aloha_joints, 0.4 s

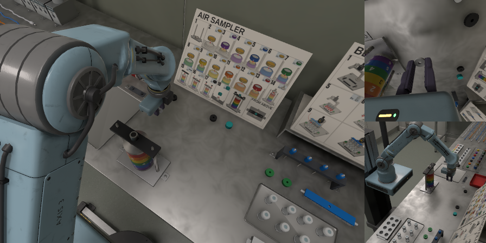R joints -15 38 0 96 -14 53 90, 584 136 107, 1 0 -100, 100 1 1, 21. Torso joints 551. Base. Camera 285 -125 664, 45 26 -86, 55 -83 4
[-0.261, 0.666, -0.008, 1.676, -0.242, 0.921, 1.572, 0.29, 0.551, 0.000, 0.000, 0.000]

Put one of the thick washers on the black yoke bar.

[-0.320, 0.445, -0.020, 1.831, -0.263, 1.005, 1.592, 0.22, 0.551, 0.000, 0.000, 0.000]
